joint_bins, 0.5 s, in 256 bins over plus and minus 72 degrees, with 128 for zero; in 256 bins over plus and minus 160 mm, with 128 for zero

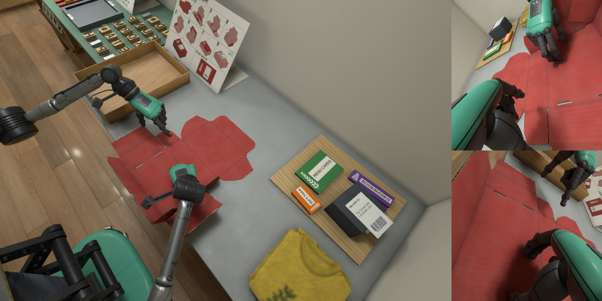R joints 47 27 -41 90 65 -73 -35, 526 -53 17, 0 1 -100, 32 95 1, 61, tips 15 8 124, 24 84 125, 6 84 125, -10 40 66, -21 39 60. L joints 47 31 -24 82 73 -79 -46, 577 162 66, 4 -11 -99, -40 91 -12, 70, tips 15 12 123, 15 -103 125, 6 -44 74, -10 -40 66, -21 -39 60. Torso joints 228. Base. Camera 422 -355 734, 37 37 -85, 76 -65 4

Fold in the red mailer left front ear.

128 128 128 128 128 128 128 120 127 134 128 128 125 128 128 125 128 128 128 127 128 128 126 128 128 128 128 128 128 128 188 128 128 128 128 128 128 128 128 128 128 128 128 128 128 128 128 128 128 128
